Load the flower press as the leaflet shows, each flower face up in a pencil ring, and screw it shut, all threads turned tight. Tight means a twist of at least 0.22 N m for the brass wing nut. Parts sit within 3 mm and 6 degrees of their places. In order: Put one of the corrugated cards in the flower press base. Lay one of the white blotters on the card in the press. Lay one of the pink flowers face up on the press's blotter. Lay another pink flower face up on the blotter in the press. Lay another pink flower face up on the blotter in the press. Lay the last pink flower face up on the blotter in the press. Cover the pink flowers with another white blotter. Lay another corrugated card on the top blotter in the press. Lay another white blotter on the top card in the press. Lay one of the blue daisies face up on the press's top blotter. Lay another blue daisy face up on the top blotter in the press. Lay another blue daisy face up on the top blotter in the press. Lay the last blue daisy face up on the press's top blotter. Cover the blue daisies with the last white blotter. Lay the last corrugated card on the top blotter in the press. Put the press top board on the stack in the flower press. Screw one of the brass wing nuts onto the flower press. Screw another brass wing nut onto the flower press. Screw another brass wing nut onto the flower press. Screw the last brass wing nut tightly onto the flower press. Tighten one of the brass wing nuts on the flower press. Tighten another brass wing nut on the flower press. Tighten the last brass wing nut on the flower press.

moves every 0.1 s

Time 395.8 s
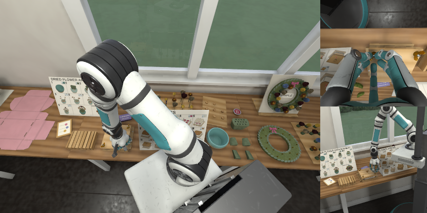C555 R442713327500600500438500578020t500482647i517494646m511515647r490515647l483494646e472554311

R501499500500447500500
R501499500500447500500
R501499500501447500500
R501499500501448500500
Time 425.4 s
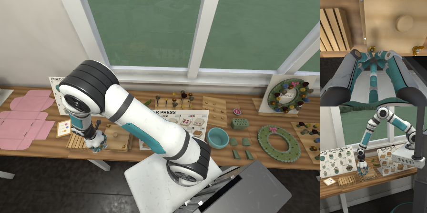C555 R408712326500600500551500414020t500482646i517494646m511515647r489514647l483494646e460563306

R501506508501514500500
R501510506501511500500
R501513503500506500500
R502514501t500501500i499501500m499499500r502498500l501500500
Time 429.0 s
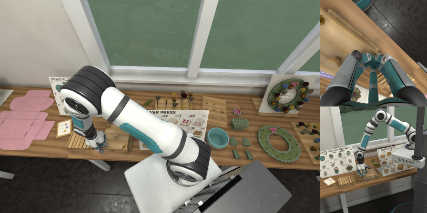C555 R406719329499600501404499529001t500486645i507497645m503503644r495506649l490494645e456569308

R502501499499522499500
R502501500499541500500
R502501500500530500500
R502501499500511500500
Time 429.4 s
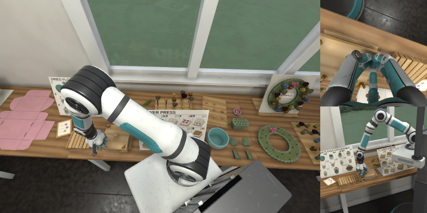C555 R406719329500600501423499563002t500486645i507496645m502503644r494506649l490494645e456569309

hold
hold
R502501499500522500500
R502501500499541500500
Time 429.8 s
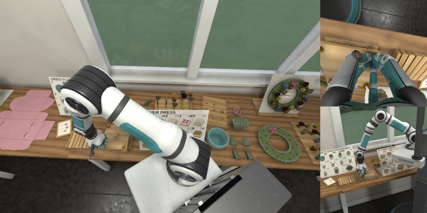C555 R406719329500600501439499579001t500486645i507497645m502503644r494506649l490494645e456569309

R501501500499530500500
R501501499500511500500
hold
hold
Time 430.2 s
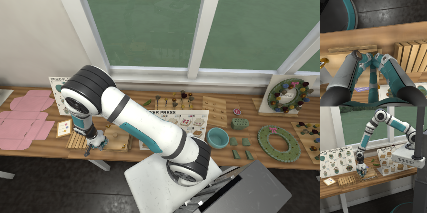C555 R406719329500600501454499589001t500486645i507497645m502503644r494506649l490494645e456569309

R501501499499522500500
R502501500499541500500
R502501500500531500500
hold
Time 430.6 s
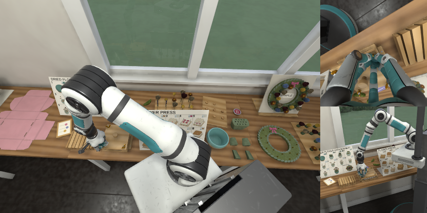C555 R407719330500600501492499600002t500485645i506496645m503502644r495507649l490495645e456569309

hold
hold
R501501500500523500500
R502501500500542500500
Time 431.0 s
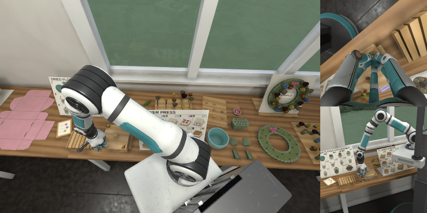C555 R407719330501600501513499599004t500484646i507495646m505502644r498509649l491496644e456569309

R502501500500532501500l522508483
Rl521505484
Rl521506483
hold
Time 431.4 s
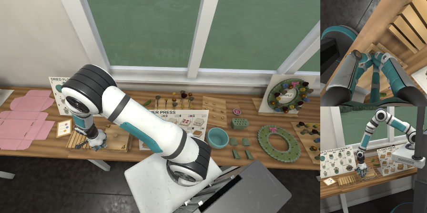C555 R407719330500600501530499595006t500484646i509494646m506501644r502511649l492497644e456569309

R499502501499501500500m482481480r514469474
R498501500499493500500t500514492i480510485m487488487r509476482l514505489
R498501500500485499500t500505497i496505495m497502497r498491493l502500498
R498501500500488500500t500499500i507501500m504511501r490504498l492497502
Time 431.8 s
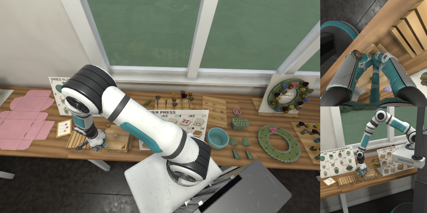C555 R407719330500600500519500598007t500484646i509494646m506502644r500512648l491497644e456569309

R499500500500495500500t500498501i508500501m505512503r490503498l491497503
R499499501500496500500t500497501m504511504r491502499l490497504
R499499501500494500500r494501500l495499502
R500499500500493501500r494500501l499500501
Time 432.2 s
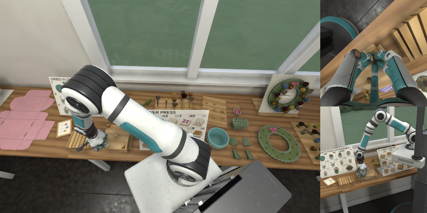C555 R407719330501600500510500599019t500481647i516494647m510514647r493516646l482494647e456569309

R500497500500493501500t500499501i501500500r494499501
R501486500r494498501l501500500
R501475500500496500500t500501500
R501472505500485500500
